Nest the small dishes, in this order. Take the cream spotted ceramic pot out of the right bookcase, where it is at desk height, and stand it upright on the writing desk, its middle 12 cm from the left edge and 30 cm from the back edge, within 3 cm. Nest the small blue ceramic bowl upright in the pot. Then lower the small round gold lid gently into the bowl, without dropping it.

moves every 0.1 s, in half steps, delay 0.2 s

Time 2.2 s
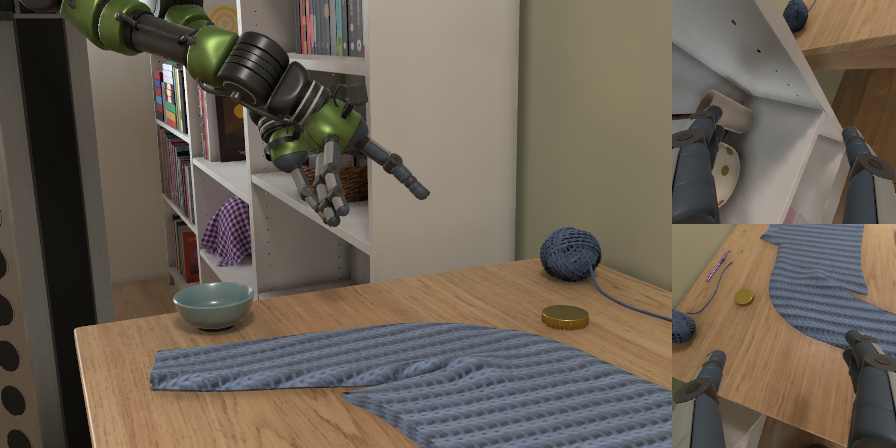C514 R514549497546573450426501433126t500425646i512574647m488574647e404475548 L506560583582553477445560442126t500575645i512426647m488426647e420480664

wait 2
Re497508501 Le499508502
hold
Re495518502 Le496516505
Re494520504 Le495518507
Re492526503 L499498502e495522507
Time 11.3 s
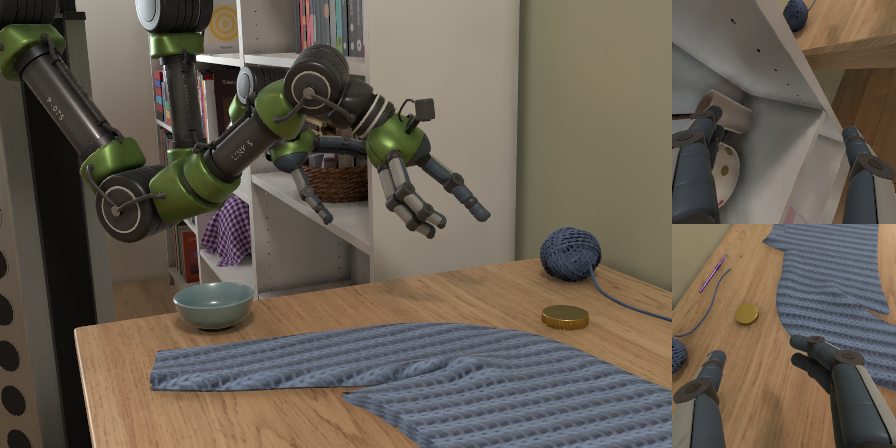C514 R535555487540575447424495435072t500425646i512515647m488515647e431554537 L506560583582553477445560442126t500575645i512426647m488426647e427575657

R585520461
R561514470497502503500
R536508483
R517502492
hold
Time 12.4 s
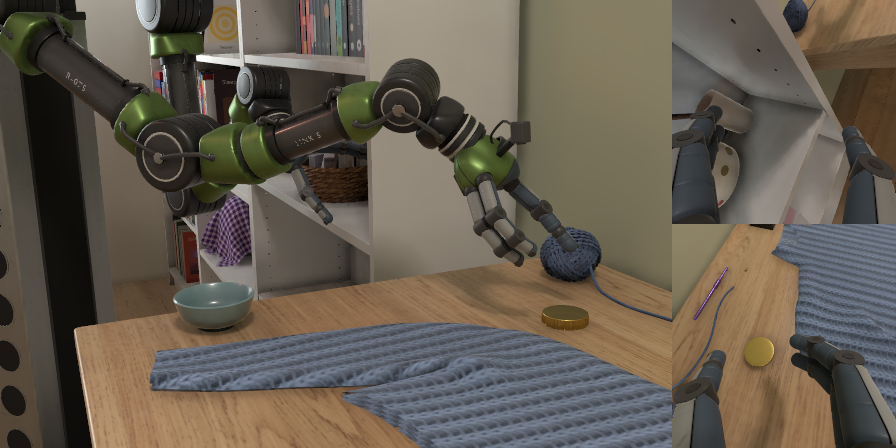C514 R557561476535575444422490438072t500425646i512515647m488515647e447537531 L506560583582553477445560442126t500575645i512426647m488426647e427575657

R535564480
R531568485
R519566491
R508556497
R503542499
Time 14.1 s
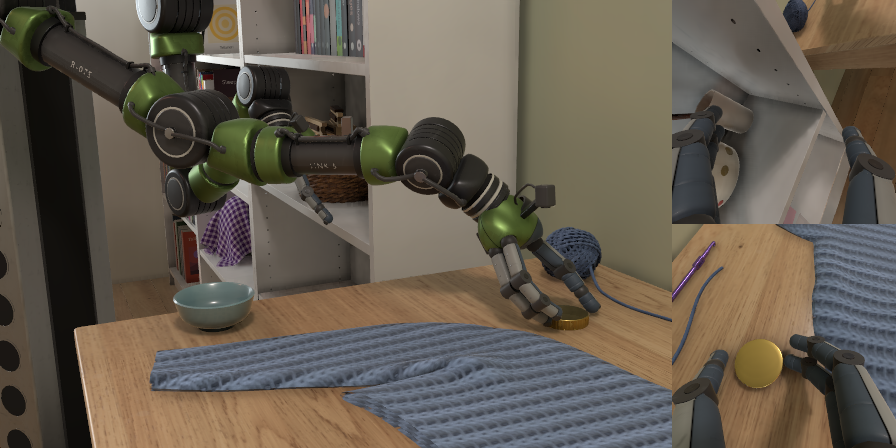C514 R564579473535575444422490438063t500430647i512515647m488506644e452528528 L506560583582553477445560442126t500575645i512426647m488426647e427575657

Rt500505500
Rt500506500m500498499
Rt500507501m500496499
Rt500509501m500495498
Rt500512501m500493497
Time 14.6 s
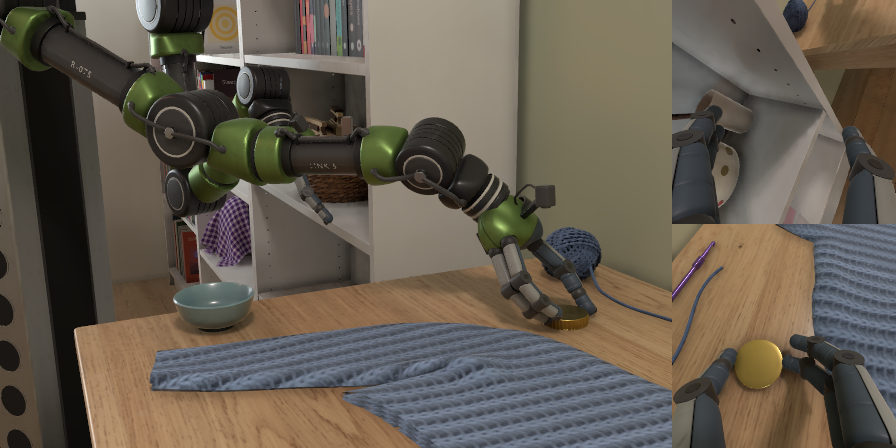C514 R564579473535575444422490438054t500438648i512515647m488504644e452528528 L506560583582553477445560442126t500575645i512426647m488426647e427575657

Rm500491496
Rt500511501m500490495
hold
R497496501
R497490501
R497482501e503484499 Le496488505
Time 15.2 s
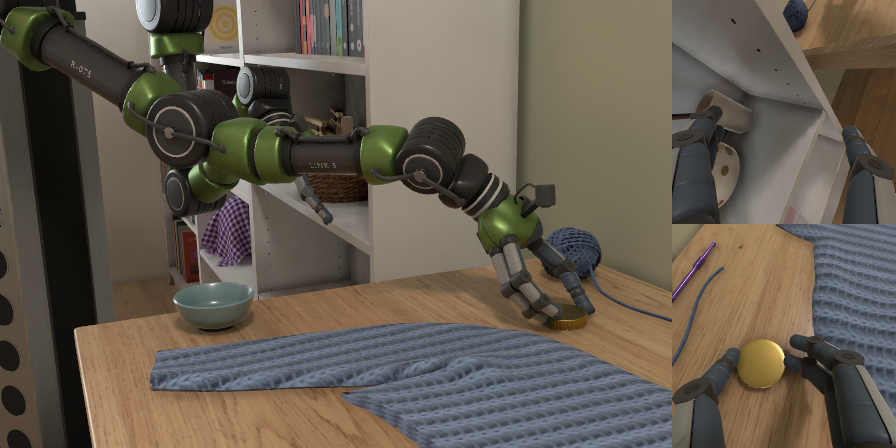C514 R564579473535575444422490438051t500442648i512515647m488506645e452528528 L506560583582553477445560442126t500575645i512426647m488426647e427575657

R497472501e503470499 L499500502e491476511
R497464503e503458499 Le485464520
R497454501e503450499 Le481456524
R497448503e503444499 Le481452524
R497446501e503442499 Le481448524
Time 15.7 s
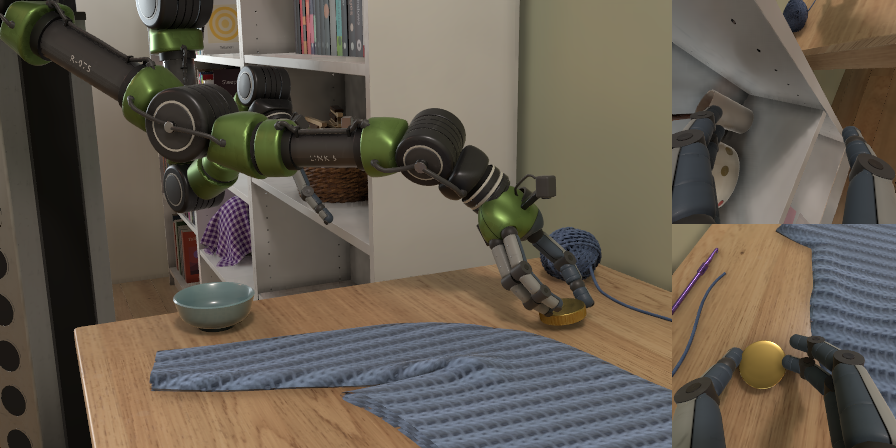C514 R564575473535575444422490438048t500445648i512515647m488504644e452525528 L506560583582553477445560442126t500575645i512426647m488426647e425572658

R497446501e503442499 Le481450522
R497450501e503446499 L497500501e485452520
R497456501e503452499 Le486458516
R497466503e503462499 L497498501e491466511
R498476504e503472499 Le495478507
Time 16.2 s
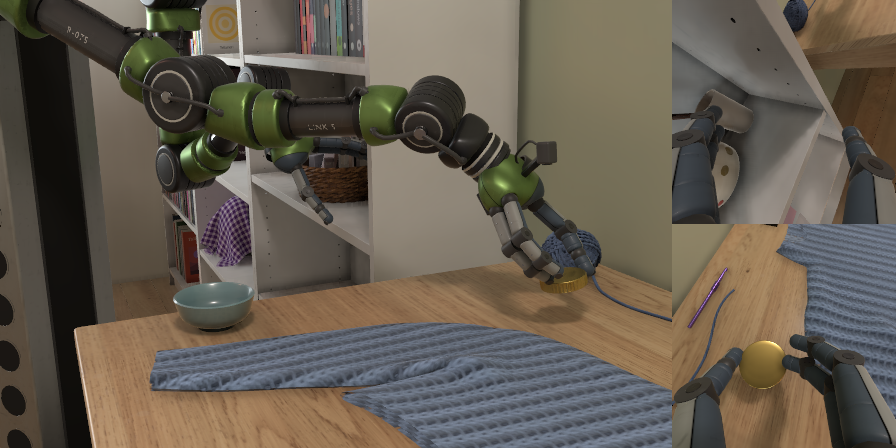C514 R564565473535575444422490438048t500445648i512515647m488504644e452515528 L506560583582553477445560442126t500575645i512426647m488426647e421563663

hold
hold
hold
R497496501
Lt500503499i500497499m500497499
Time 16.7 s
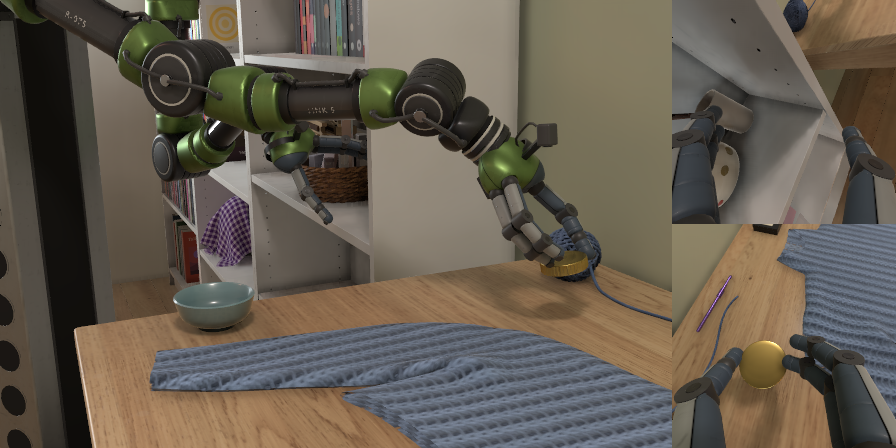C514 R564561473535575444422490438048t500445648i512515647m488504644e452511528 L506560583582553477445560442126t500575645i512426647m488426647e419558665

Lt500511494i500489494m500489494
Lt500520488i500479488m500479488
Lt500523483i500476484m500476484
Lt500518487i500481487m500481487
Lt500510492
hold
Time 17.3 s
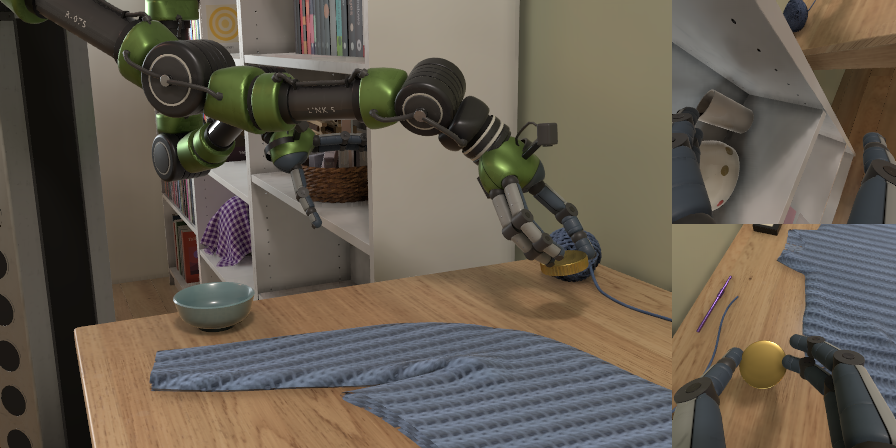C514 R564561473535575444422490438048t500445648i512515647m488504644e452511528 L506560583582553477445560442126t500596632i512405634m488405634e419558665

hold
R485504504 L498498505498494499500t500498501i500502501m500502501
R470514509500502500500 L496498514494488499500t500489507i500512506m500512506
R447528516 L496500524489480500500t500488509i500513508m500513508
R429538521500504500500 L494500534482474501500t500489508i500511507m500511507
R414544526 L494500543478468501500
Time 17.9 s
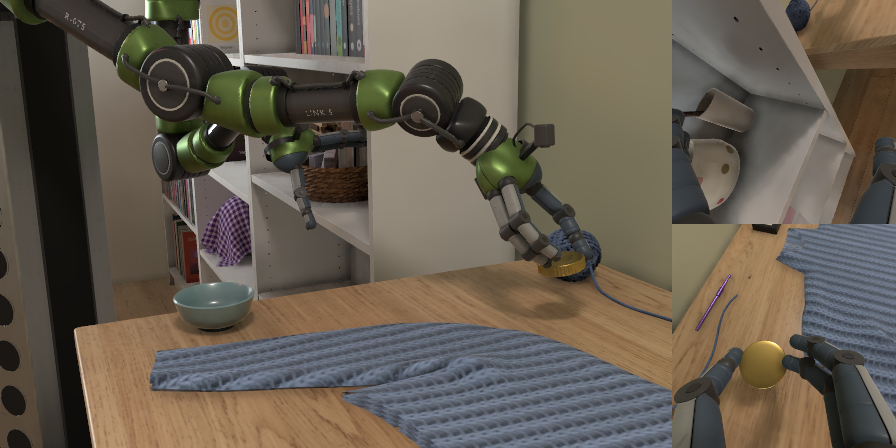C514 R563562473535575444422490438048t500445648i512515647m488504644e450514529 L506560584582553479446559440126t500600630i512402632m488402632e419558666

R406546529500504500500 L493498550474464499500t500490505i500510506m500510506
R399542530498506499500 L492500553474460499500t500495503i500504503m500504503
R396534533498506499500 L493500556472460499500t500490505i500506503m500506503
R391524533500508500500 L493500556472460499500t500483507i500511504m500511504
R391514533499508502500 L494500554472460499500t500502499i500499500m500499500
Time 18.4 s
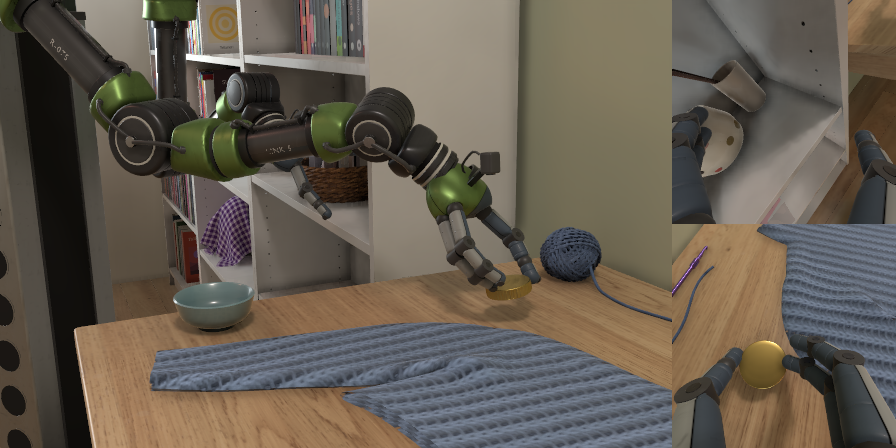C514 R547570478534575443421490440048t500445648i512515647m488504644e435533535 L505560592585551490461549422126t500585639i512416641m488416641e413557673

R390508532499508502500 L494500554472460499500t500507497i500497499m500497499
R391504533499508502500 L493500556470462498500
R390502532500508500500 L495500557470462498500i500498499m500498499
R390502532500508500500 L494502558470462498500
R389502534500508500500 L495500557470462498500
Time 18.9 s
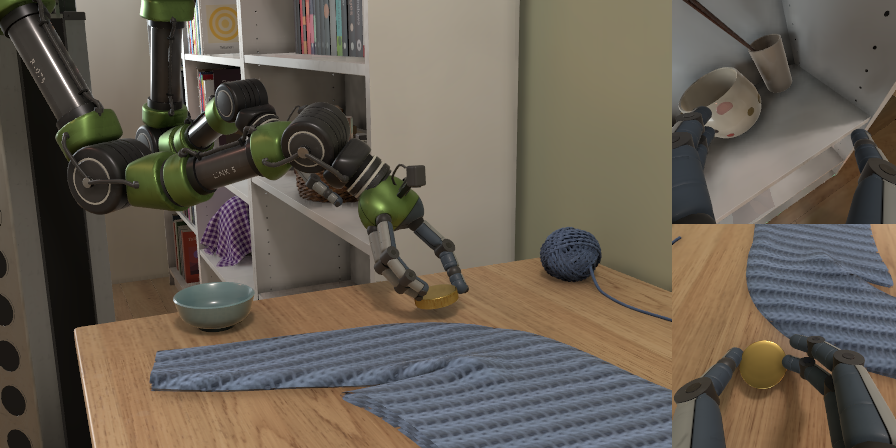C514 R525574484531575441418490444048t500445648i512515647m488504644e416547543 L504561603587550504486532406126t500584640i512417641m488417641e407555682

R391502533500508500500 L494502558470462500500
R401506531 L495500555470464498500
R414512526500506500500 L496500553472466499500
R435518519 L497500542478472499500
R455520513 L499500532485480500500
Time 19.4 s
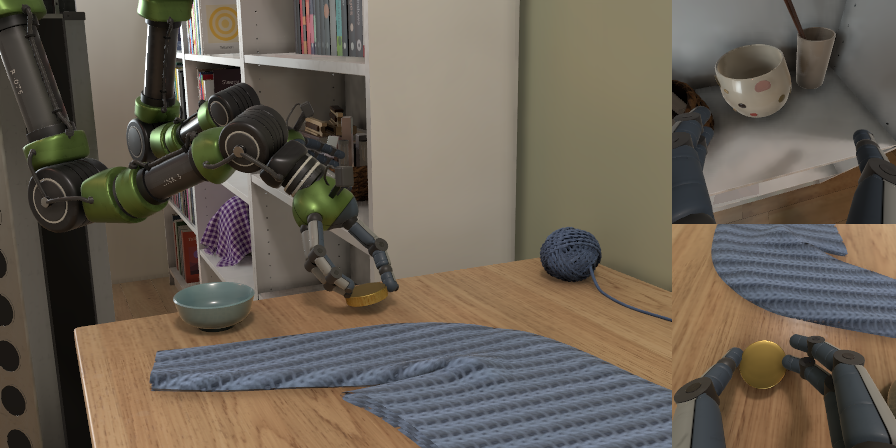C514 R503575491528575440415490448048t500445648i512515647m488504644e398555551 L503561615584552516511511401126t500585640i512416641m488416641e401552688

R475516507 L498500519489488500500
hold
hold
hold
hold
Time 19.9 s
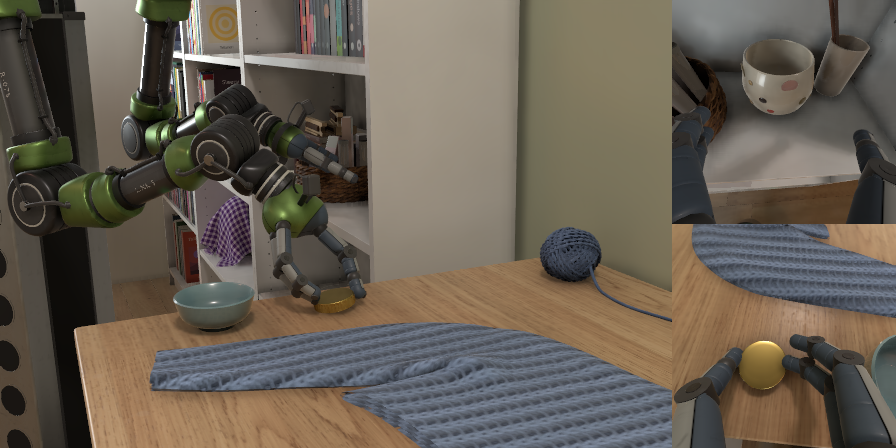C514 R495577493528574439414490449048t500445648i512515647m488504644e390557555 L503561621582554521525500403126t500585640i512416641m488416641e398550691

hold
hold
L497498501
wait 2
Rt500504503i500506500m500506501 L497498501
Rm500505500
hold
R497502501t500505503m500505500
Rt500503502m500507501
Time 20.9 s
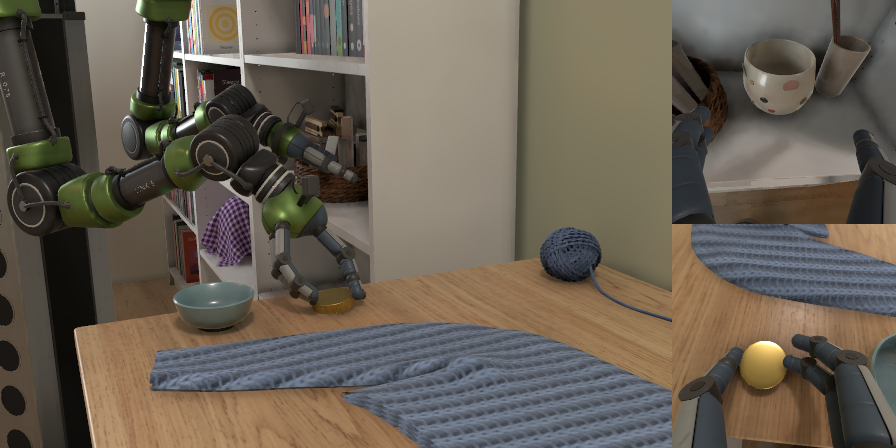C514 R494578493527574439414490449050t500445650i512518647m488506643e390557555 L502561622582553521525500403126t500585640i512416641m488416641e398550691

Rt500499501m500508502
hold
Rt500483496m500511503
hold
Rt500486496m500505502
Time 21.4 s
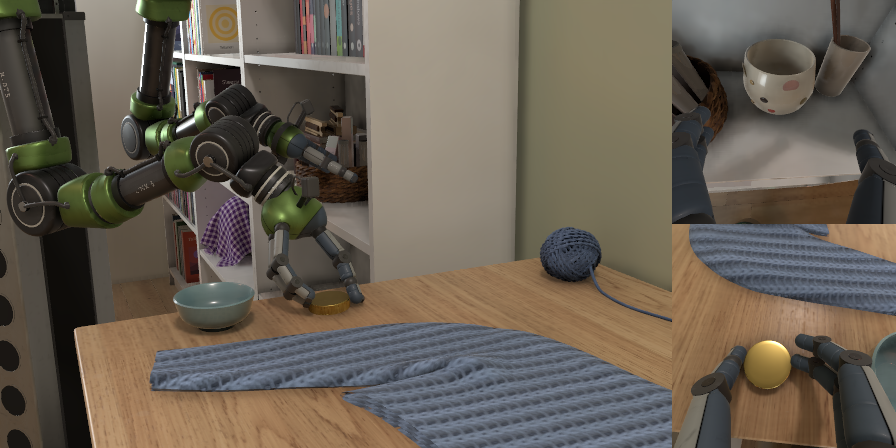C514 R494578493527575439414490449054t500447652i512521647m488515645e389557555 L502561622582553521525500403126t500585640i512416641m488416641e398550691

Rt500491496m500501500
Rt500494497m500499500
Rt500496498
Rt500497499
R497490501 L505500504
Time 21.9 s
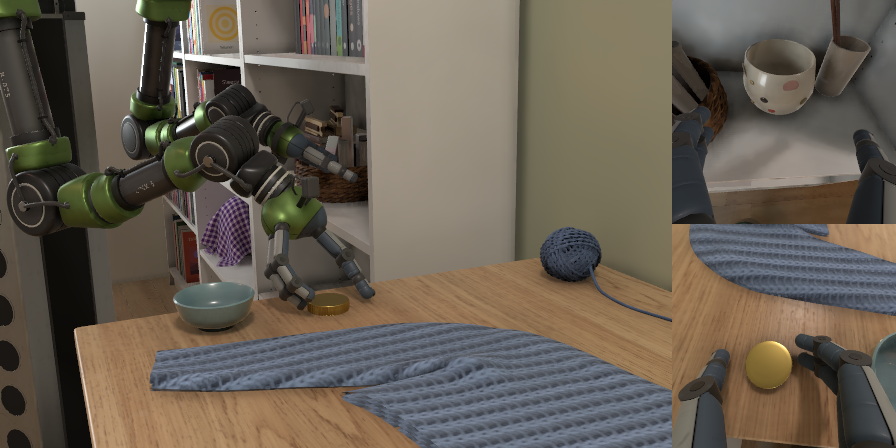C514 R494578493527575439414490449076t500428647i512521647m488522647e389557555 L502561622582553521525500403126t500585640i512416641m488416641e398550691

R497472501 L515504506
R494450499502502501500 L532510512
R484428497508506501500 L549514517
R468426494517514501500 L562518523
R448438490527522503500 L567518525
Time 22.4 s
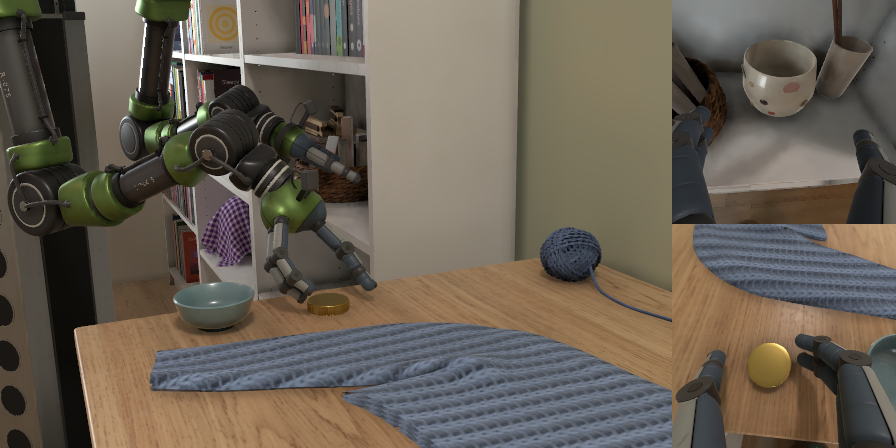C514 R494575493527575439414490449079t500425646i512521647m488521647e390557555 L505562622582553521525500403126t500585640i512416641m488416641e397551689

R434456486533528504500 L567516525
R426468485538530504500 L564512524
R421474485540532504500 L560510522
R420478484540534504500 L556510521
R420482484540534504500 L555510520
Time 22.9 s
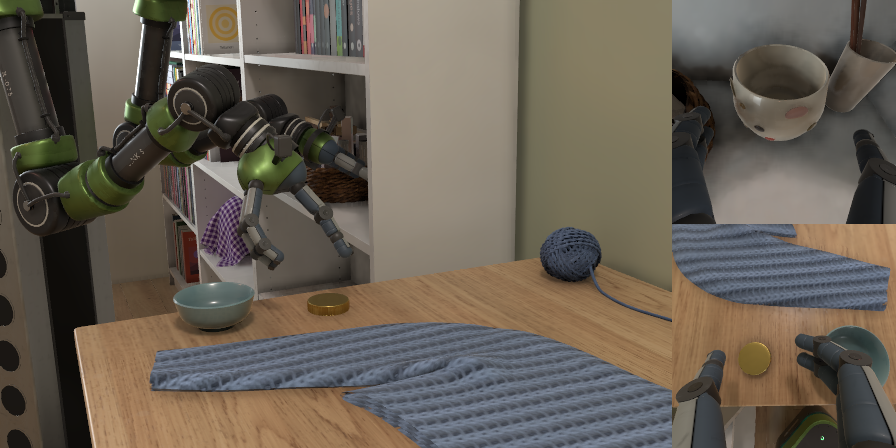C514 R484564491518585450408496461079t500425646i512521647m488521647e393556552 L518565627582553521525500403126t500585640i512416641m488416641e397553679

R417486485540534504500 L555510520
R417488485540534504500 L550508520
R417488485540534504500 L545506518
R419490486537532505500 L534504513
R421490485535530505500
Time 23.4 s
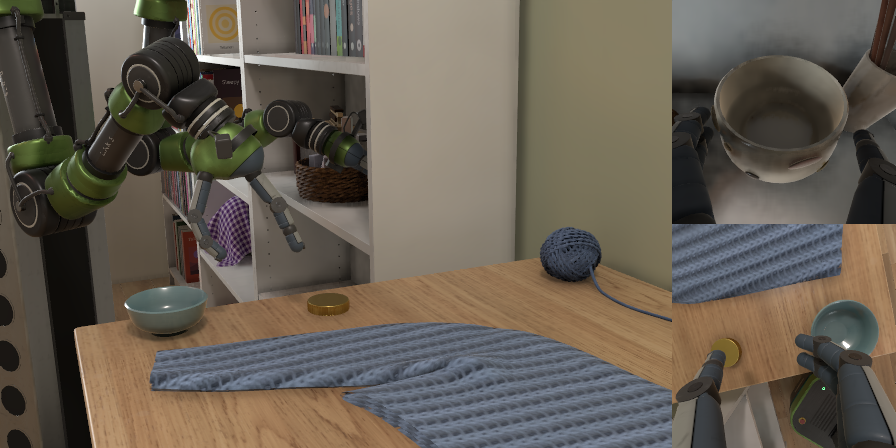C514 R468561489507596473402502483079t500425646i512521647m488521647e393556547 L529568631582553521525500403126t500585640i512416641m488416641e402556671

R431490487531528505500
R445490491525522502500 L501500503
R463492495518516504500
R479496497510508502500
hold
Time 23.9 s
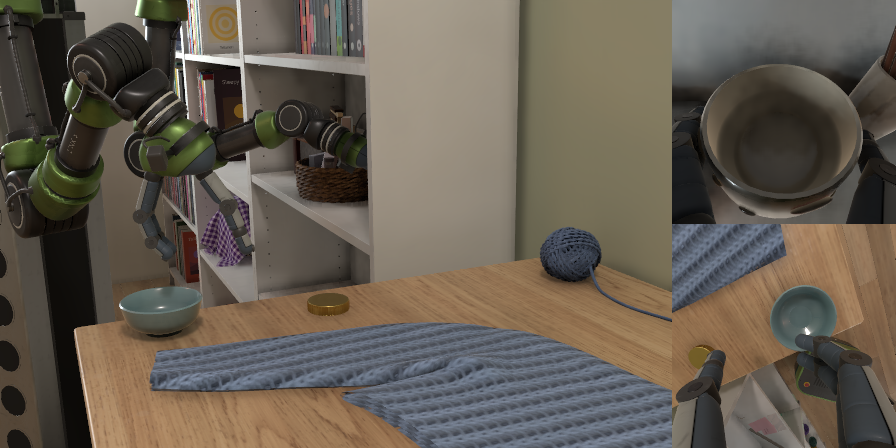C514 R453559486501600496400501503079t500425646i512521647m488521647e392555543 L534568632582553521525500403126t500585640i512416641m488416641e405556669

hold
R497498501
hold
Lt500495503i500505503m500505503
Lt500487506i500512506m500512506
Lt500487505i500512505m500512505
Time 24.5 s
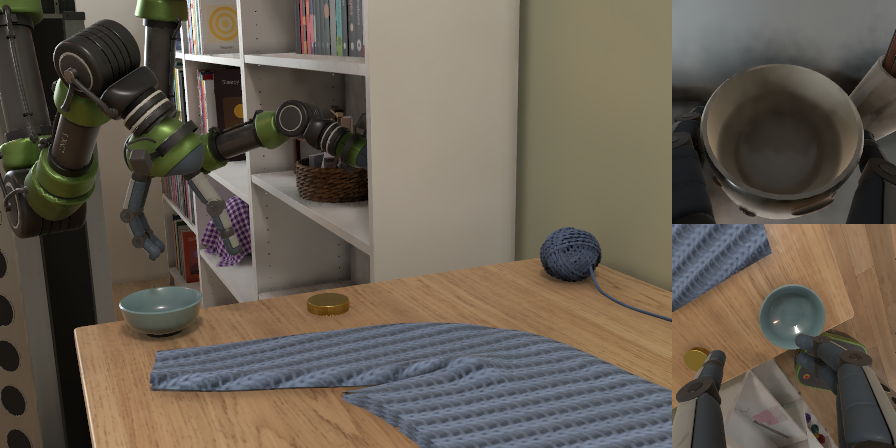C514 R451559486500600500400500507079t500425646i512521647m488521647e392555542 L534568632582553521525500403126t500585640i512417641m488417641e405556669

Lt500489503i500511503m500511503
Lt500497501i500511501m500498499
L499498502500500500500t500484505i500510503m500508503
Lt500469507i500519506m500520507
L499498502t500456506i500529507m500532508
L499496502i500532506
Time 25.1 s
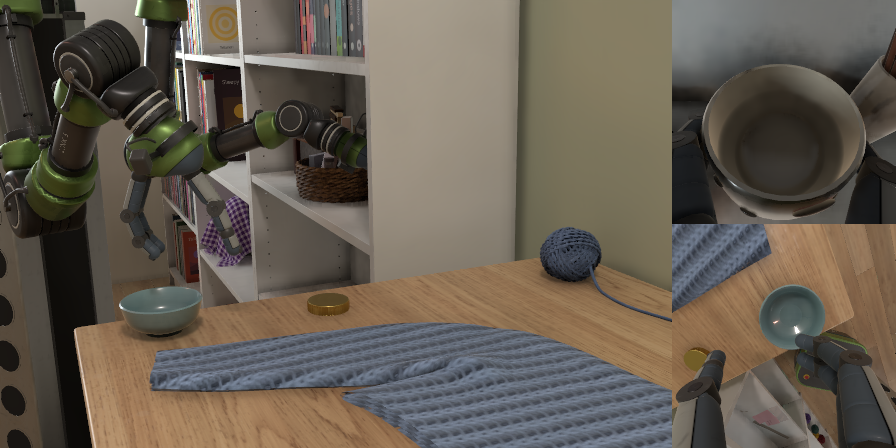C514 R451559486500600500400500507079t500425646i512521647m488521647e392555542 L534568632582553521525500403126t500574644i512429645m488423644e405556669

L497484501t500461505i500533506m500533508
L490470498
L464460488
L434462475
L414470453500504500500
